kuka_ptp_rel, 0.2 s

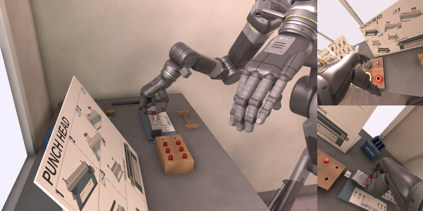R joints -12 34 13 125 19 -82 32, 356 -404 74, 0 0 -100, 91 -42 0, 2, tips 18 34 106, 18 57 108, 6 45 62, -10 43 56, -22 42 50. L joints 91 25 -86 120 56 -96 92, 413 25 258, 0 0 -100, -100 0 0, 96, tips 15 12 123, 21 -106 124, 4 -106 125, -13 -107 122, -28 -104 102. Torso joints 368. Base. Camera 810 281 462, -53 -75 -40, -82 58 -1

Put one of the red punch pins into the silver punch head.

R: PTP_REL {A1 -0.32, A2 -0.35, A3 -0.26, A4 -0.45, A5 -0.47, A6 0.81, A7 -0.06}
R: GRIP(0.0)
R: SET_thumb({thumb_x -0.1, thumb_y -4.7, thumb_z 2.8})
R: SET_index({index_x -0.4, index_y 3.8, index_z 2.6})
